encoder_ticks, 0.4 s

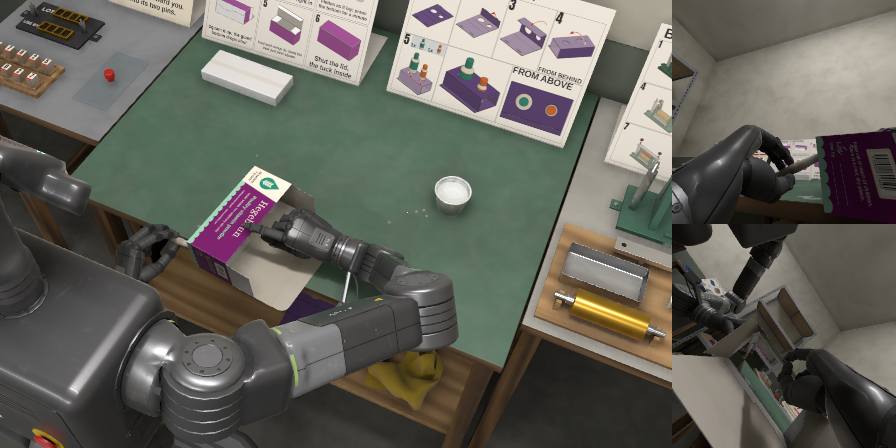R joints 73 36 -122 71 30 65 19, 445 -64 850, 18 82 -54, -25 57 78, 0, tips 32 78 95, 28 110 121, 5 40 64, -10 38 59, -22 37 54. L joints 21 36 -93 100 -92 -94 147, 357 106 844, 93 -31 -18, -30 -42 -86, 9, tips 15 -35 124, 24 -58 125, 6 -59 125, -10 -42 56, -22 -42 51. Torso joints 310. Base. Camera -232 -493 1976, 54 24 -81, 42 -91 1
2880,2463,659,2855,2389,2790,2261,0,32,78,95,28,110,121,5,40,64,-10,38,59,-22,37,54,2288,2455,994,3185,998,978,3720,9,15,-35,124,24,-58,125,6,-59,125,-10,-42,56,-22,-42,51,310,0,0,2048

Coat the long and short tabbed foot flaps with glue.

2881,2462,655,2855,2384,2777,2256,0,33,78,95,29,92,125,5,40,64,-10,38,59,-22,37,54,2283,2440,994,3152,996,976,3738,0,17,-46,121,23,-54,124,5,-54,123,-11,-42,57,-21,-41,51,310,0,0,2048
